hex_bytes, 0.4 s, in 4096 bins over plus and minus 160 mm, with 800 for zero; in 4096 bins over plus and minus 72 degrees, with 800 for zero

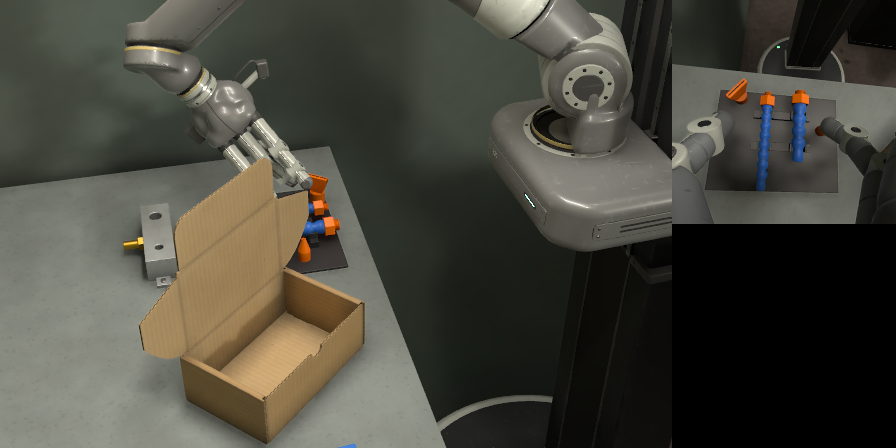R -104 904 1378, 63 77 7, 22 -9 -97, 89, tips 0 -63 176, 30 119 162, 0 49 178, -30 119 162. Base. Camera 1040, -1 60 80, 100 2 0

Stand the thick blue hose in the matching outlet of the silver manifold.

5A893D8A17DF91780B9EB80087C7FC80080080080074A801800800800800800800
